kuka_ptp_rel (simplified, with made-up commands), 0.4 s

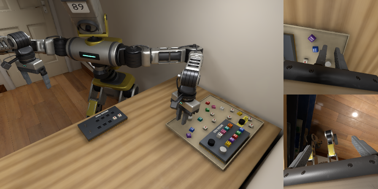R joints 102 52 -75 129 -68 104 -99, 306 -175 138, 0 0 -100, 0 -100 0, 110. L joints 86 113 -80 116 -86 95 -33, 241 508 53, 0 -1 -100, -59 -81 0, 21. Torso joints 271. Base. Camera 775 509 563, -76 -26 -59, -32 95 0

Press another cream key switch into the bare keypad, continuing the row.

L: PTP_REL {A1 -2.71, A2 -0.09, A3 0.40, A4 -18.46, A5 -0.89, A6 -0.78, A7 -20.06}
